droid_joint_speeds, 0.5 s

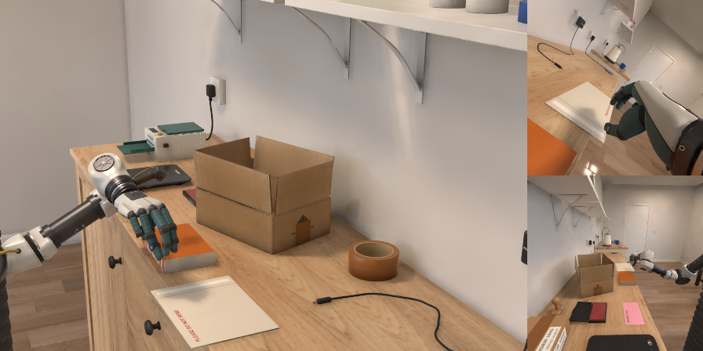R joints 16 29 106 -38 -94 67, 443 -525 934, 14 -51 -85, 17 -83 53, 37, tips 15 20 125, 24 73 125, 6 73 125, -10 40 66, -22 39 60. Torso joints 280. Camera 85 -1834 1517, 38 87 -31, 92 -40 0

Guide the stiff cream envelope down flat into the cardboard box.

[-0.10, -0.11, 0.03, -0.22, 0.06, -0.01, 0.60, 0.000, 0.000, 0.000, 0.000, 0.000, 0.000, 0.000, 0.000, 0.000, 0.000, 0.000, 0.000, 0.000, 0.000, 0.000, 0.000]
